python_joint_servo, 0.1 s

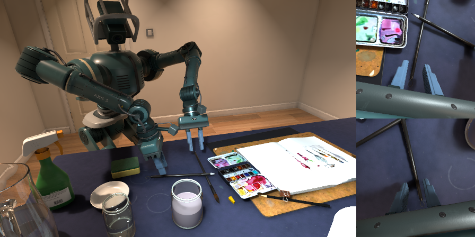R joints -56 133 36 98 111 -46 2, 516 -279 792, 21 15 -97, 53 -85 -2, 30. L joints 107 -3 -125 74 103 -36 31, 551 -118 794, 35 -35 -87, -71 -70 0, 31. Torso joints 249. Camera 884 -707 1207, -53 75 -40, 83 56 -4
right.servo_j([-0.985, 2.324, 0.627, 1.709, 1.944, -0.800, 0.042])
right.gripper.move(0.030)
left.servo_j([1.867, -0.060, -2.174, 1.291, 1.794, -0.627, 0.534])
left.gripper.move(0.031)
torso.move(0.249)

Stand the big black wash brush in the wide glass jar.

right.servo_j([-0.987, 2.325, 0.626, 1.710, 1.943, -0.798, 0.045])
left.servo_j([1.865, -0.061, -2.175, 1.290, 1.793, -0.626, 0.536])
